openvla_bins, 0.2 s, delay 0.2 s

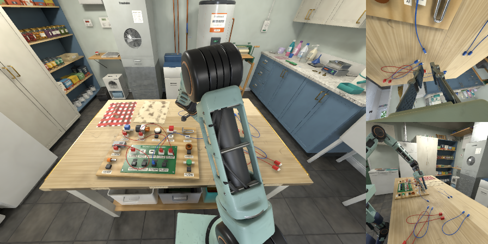R 161 10 782, 56 40 73, -41 -63 66, 24. Base. Camera 675, 0 -74 -68

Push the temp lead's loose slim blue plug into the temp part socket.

131 139 140 127 127 126 44 128 128 128
